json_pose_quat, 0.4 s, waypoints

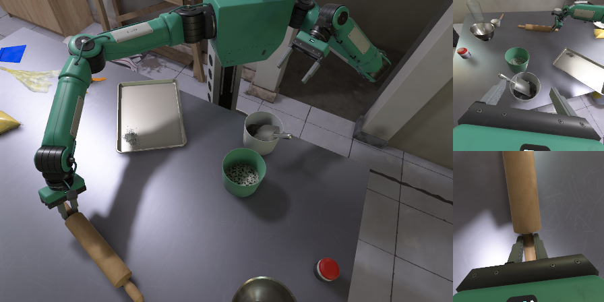R 610 -803 943, 36 -18 -92, 49 -80 34, 22. L 463 -7 1219, 35 -69 -63, -91 -40 -7, 95. Camera 1037 -502 1786, -50 25 -83, 34 94 8
{"right": {"position": [0.610, -0.803, 0.943], "rotation": [0.138, 0.938, 0.281, 0.148], "gripper": 0.022}, "left": {"position": [0.463, -0.007, 1.219], "rotation": [0.209, 0.748, -0.507, 0.374], "gripper": 0.095}}

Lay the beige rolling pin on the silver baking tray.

{"right": {"position": [0.575, -0.767, 0.942], "rotation": [0.115, 0.896, 0.400, 0.156], "gripper": 0.000}, "left": {"position": [0.471, -0.086, 1.163], "rotation": [0.144, 0.730, -0.575, 0.340], "gripper": 0.085}}
